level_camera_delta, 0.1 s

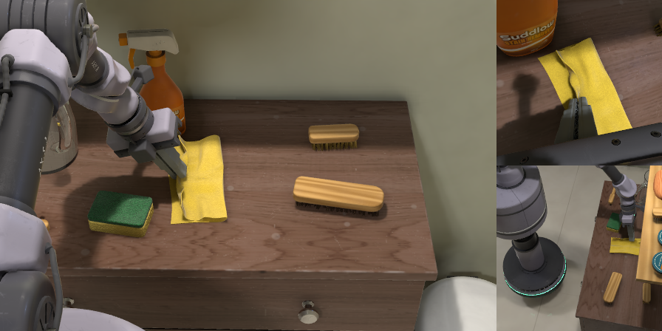R -128 1000 1012, 37 90 21, 93 -36 -12, 2. Camera 1028, 0 70 71, 100 1 0

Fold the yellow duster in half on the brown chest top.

R497502499500493498501
